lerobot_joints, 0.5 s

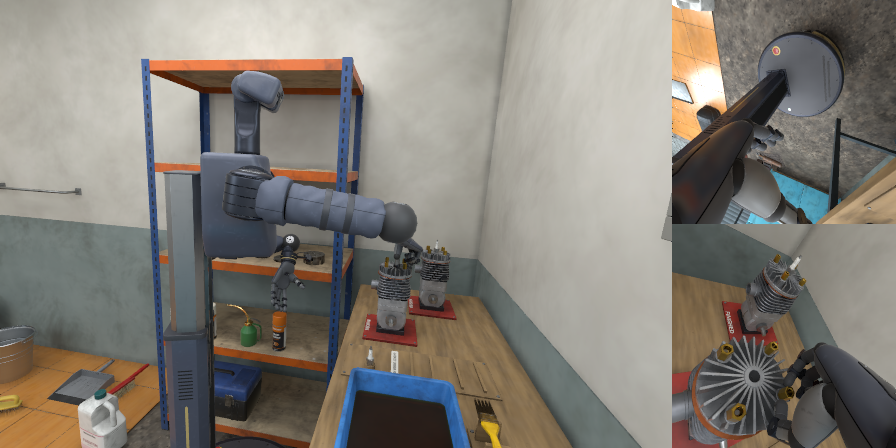R joints 82 15 -93 90 51 -63 60, 578 56 253, 0 -1 -100, 91 41 0, 9, tips 18 30 106, 18 64 108, 7 43 67, -9 40 59, -21 40 53. L joints -39 14 9 136 54 -102 136, 198 149 119, 26 -88 -40, 57 -20 80, 96, tips 15 12 123, 21 -106 124, 4 -106 125, -13 -107 122, -28 -104 102. Torso joints 826. Base. Camera 116 -969 602, 20 96 -18, 98 -19 5
{"right_j1.pos": 82.1, "right_j2.pos": 15.1, "right_j3.pos": -93.4, "right_j4.pos": 89.5, "right_j5.pos": 50.8, "right_j6.pos": -63.3, "right_j7.pos": 60.0, "right_grip.pos": 9, "right_thumb_x.pos": 18.3, "right_thumb_y.pos": 29.8, "right_thumb_z.pos": 105.9, "right_index_x.pos": 18.0, "right_index_y.pos": 63.5, "right_index_z.pos": 107.8, "right_middle_x.pos": 6.7, "right_middle_y.pos": 43.3, "right_middle_z.pos": 66.6, "right_ring_x.pos": -9.0, "right_ring_y.pos": 40.2, "right_ring_z.pos": 59.1, "right_little_x.pos": -21.4, "right_little_y.pos": 40.2, "right_little_z.pos": 53.2, "left_j1.pos": -38.6, "left_j2.pos": 14.0, "left_j3.pos": 9.2, "left_j4.pos": 135.9, "left_j5.pos": 53.8, "left_j6.pos": -101.9, "left_j7.pos": 135.9, "left_grip.pos": 100, "left_thumb_x.pos": 15.1, "left_thumb_y.pos": 12.0, "left_thumb_z.pos": 123.1, "left_index_x.pos": 21.1, "left_index_y.pos": -105.7, "left_index_z.pos": 124.2, "left_middle_x.pos": 4.0, "left_middle_y.pos": -106.2, "left_middle_z.pos": 125.3, "left_ring_x.pos": -12.5, "left_ring_y.pos": -106.9, "left_ring_z.pos": 121.6, "left_little_x.pos": -28.1, "left_little_y.pos": -104.4, "left_little_z.pos": 102.2, "t1.pos": 826.3, "forward.pos": 0.0, "left.pos": 0.0, "turn_left.pos": 0.0}

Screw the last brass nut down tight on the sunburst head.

{"right_j1.pos": 81.5, "right_j2.pos": 17.3, "right_j3.pos": -90.8, "right_j4.pos": 77.6, "right_j5.pos": 89.4, "right_j6.pos": -48.6, "right_j7.pos": -10.8, "right_grip.pos": 4, "right_thumb_x.pos": 17.4, "right_thumb_y.pos": 34.9, "right_thumb_z.pos": 106.9, "right_index_x.pos": 18.5, "right_index_y.pos": 59.4, "right_index_z.pos": 107.9, "right_middle_x.pos": 6.5, "right_middle_y.pos": 43.2, "right_middle_z.pos": 74.2, "right_ring_x.pos": -9.7, "right_ring_y.pos": 40.0, "right_ring_z.pos": 65.7, "right_little_x.pos": -21.5, "right_little_y.pos": 38.8, "right_little_z.pos": 59.8, "left_j1.pos": -38.5, "left_j2.pos": 14.0, "left_j3.pos": 9.2, "left_j4.pos": 135.8, "left_j5.pos": 53.9, "left_j6.pos": -101.9, "left_j7.pos": 135.9, "left_grip.pos": 100, "left_thumb_x.pos": 15.1, "left_thumb_y.pos": 12.0, "left_thumb_z.pos": 123.1, "left_index_x.pos": 21.1, "left_index_y.pos": -105.7, "left_index_z.pos": 124.2, "left_middle_x.pos": 4.0, "left_middle_y.pos": -106.2, "left_middle_z.pos": 125.3, "left_ring_x.pos": -12.5, "left_ring_y.pos": -106.9, "left_ring_z.pos": 121.6, "left_little_x.pos": -28.1, "left_little_y.pos": -104.4, "left_little_z.pos": 102.2, "t1.pos": 826.3, "forward.pos": 0.0, "left.pos": 0.0, "turn_left.pos": 0.0}
